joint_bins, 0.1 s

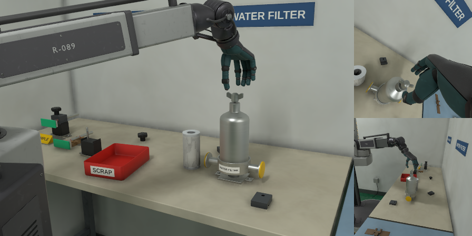R joints 51 98 142 12 -63 -20, 538 -526 1104, 0 0 -100, 84 -54 0, 59, tips 15 9 122, 21 83 123, 4 84 123, -12 84 120, -28 86 105. Torso joints 714. Camera -539 -494 1286, 96 13 -26, 12 -99 -3

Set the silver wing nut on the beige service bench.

128 128 128 128 128 128 149 128 131 128 128 126 128 128 127 128 128 128 128 128 128 128 128
